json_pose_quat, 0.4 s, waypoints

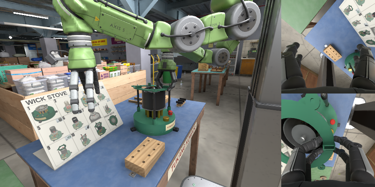R 308 43 1002, 1 12 -99, -100 -10 -2, 24, tips 19 -20 146, 18 20 146, -18 20 146, -18 -20 146. L 385 472 1057, 0 0 -100, 68 -74 0, 126, tips 18 83 141, 18 -82 142, -18 -82 142, -18 83 142. Base. Camera 39 728 1186, 51 -81 -28, -85 -52 -4
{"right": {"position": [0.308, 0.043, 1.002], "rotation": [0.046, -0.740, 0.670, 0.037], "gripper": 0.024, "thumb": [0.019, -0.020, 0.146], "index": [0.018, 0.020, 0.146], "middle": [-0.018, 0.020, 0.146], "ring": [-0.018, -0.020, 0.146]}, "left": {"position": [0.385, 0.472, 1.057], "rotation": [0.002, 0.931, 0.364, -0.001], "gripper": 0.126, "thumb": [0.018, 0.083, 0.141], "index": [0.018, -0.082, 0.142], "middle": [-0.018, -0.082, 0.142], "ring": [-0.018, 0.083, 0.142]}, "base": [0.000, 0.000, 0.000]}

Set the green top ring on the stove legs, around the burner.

{"right": {"position": [0.305, 0.042, 1.023], "rotation": [0.012, -0.724, 0.690, -0.012], "gripper": 0.009, "thumb": [0.019, 0.005, 0.135], "index": [0.018, -0.014, 0.129], "middle": [-0.018, -0.014, 0.129], "ring": [-0.018, 0.013, 0.130]}, "left": {"index": [0.018, -0.083, 0.142]}}
